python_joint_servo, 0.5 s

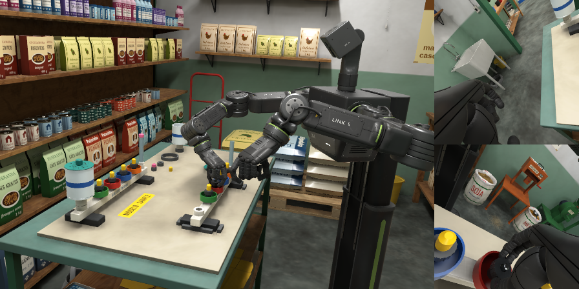R joints 87 14 -101 62 131 -78 -93, 513 1 104, 0 0 -100, -69 72 0, 26, tips 12 18 105, 20 57 105, 5 57 105, -8 34 55, -18 33 50. L joints 101 77 -88 104 73 -73 39, 531 406 264, 0 0 -100, -98 -20 1, 28, tips 13 -11 90, 13 -67 92, 5 -37 62, -9 -34 55, -18 -33 50. Torso joints 758. Base. Camera 814 1207 598, -23 -93 -28, -97 23 5
right.servo_j([1.524, 0.242, -1.761, 1.089, 2.283, -1.361, -1.627])
right.gripper.move(0.026)
right.move_thumb(0.012, 0.018, 0.105)
right.move_index(0.020, 0.057, 0.105)
right.move_middle(0.005, 0.057, 0.105)
right.move_ring(-0.008, 0.034, 0.055)
right.move_little(-0.018, 0.033, 0.050)
left.servo_j([1.769, 1.346, -1.533, 1.809, 1.272, -1.276, 0.689])
left.gripper.move(0.028)
left.move_thumb(0.013, -0.011, 0.090)
left.move_index(0.013, -0.067, 0.092)
left.move_middle(0.005, -0.037, 0.062)
left.move_ring(-0.009, -0.034, 0.055)
left.move_little(-0.018, -0.033, 0.050)
torso.move(0.758)
base.move(0.000, 0.000, 0.000)

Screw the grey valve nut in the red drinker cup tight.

right.servo_j([1.611, 0.428, -1.868, 1.432, 2.206, -0.883, -1.027])
right.gripper.move(0.008)
right.move_thumb(0.013, 0.027, 0.102)
right.move_index(0.020, 0.050, 0.104)
right.move_middle(0.005, 0.050, 0.104)
right.move_ring(-0.008, 0.034, 0.054)
right.move_little(-0.018, 0.032, 0.050)
left.servo_j([1.775, 1.342, -1.529, 1.806, 1.276, -1.285, 0.687])
left.gripper.move(0.029)
left.move_thumb(0.012, -0.011, 0.090)
left.move_index(0.013, -0.068, 0.092)
left.move_little(-0.018, -0.033, 0.049)
torso.move(0.754)
